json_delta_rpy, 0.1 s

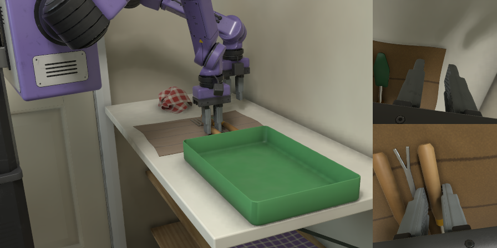R 464 -60 17, 0 0 -100, -99 13 0, 22. L 623 71 55, 0 0 -100, 99 -13 0, 30. Base. Camera -156 -1108 426, 43 85 -31, 88 -47 -5

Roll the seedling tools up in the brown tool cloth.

{"right": {"position": {"x": 0.0, "y": -0.2, "z": 1.1}, "grip": 0.34}}
